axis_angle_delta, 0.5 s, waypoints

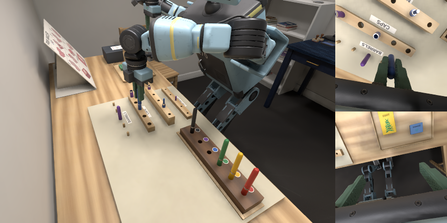R 340 -207 244, 0 0 -100, 0 -100 0, 110. L 576 188 140, 1 -1 -100, -27 96 -1, 13. Base. Camera 759 741 534, -38 -68 -63, -88 47 2

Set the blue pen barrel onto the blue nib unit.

right position: 0.0 0.0 0.0
left position: -7.3 0.1 1.1; rotation: 0.00 0.01 1.00 57.8; gripper: 0.0
base: 0.0 0.0 0.0
